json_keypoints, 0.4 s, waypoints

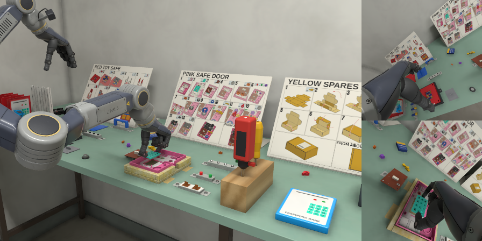R 617 -427 48, -5 8 -100, 100 -7 -5, 32, tips 15 14 111, 16 79 112, 6 45 63, -10 43 57, -22 42 51. L 607 -41 317, 0 0 -100, -100 0 0, 96, tips 15 12 123, 21 -106 124, 4 -106 125, -13 -107 122, -28 -104 102. Base. Camera -162 -1008 428, 83 50 -27, 52 -86 -1
{"right": {"points": [622.5, -436.0, 167.9, 590.9, -425.1, 49.7, 643.1, -428.7, 47.0], "thumb": [15.2, 14.3, 111.1], "index": [15.7, 78.6, 111.5], "middle": [6.1, 44.8, 63.3], "ring": [-9.9, 43.0, 56.5], "little": [-22.0, 41.7, 51.5]}, "left": {"points": [607.0, -41.5, 436.7, 548.6, -41.1, 316.9, 664.6, -41.2, 316.5], "thumb": [15.1, 12.0, 123.1], "index": [21.1, -105.7, 124.2], "middle": [4.0, -106.2, 125.3], "ring": [-12.5, -106.9, 121.5], "little": [-28.1, -104.4, 102.2]}, "base": [0.0, 0.0, 0.000]}

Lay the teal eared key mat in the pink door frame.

{"right": {"points": [622.1, -435.7, 161.2, 598.3, -425.7, 42.6, 635.4, -428.2, 40.7], "thumb": [15.2, 18.4, 110.3], "index": [15.6, 75.4, 111.0], "middle": [6.1, 44.8, 64.0], "ring": [-9.9, 43.1, 56.4], "little": [-21.7, 41.7, 51.4]}, "left": {"points": [606.5, -41.1, 437.0, 548.2, -40.9, 317.1, 664.2, -41.0, 316.8]}}
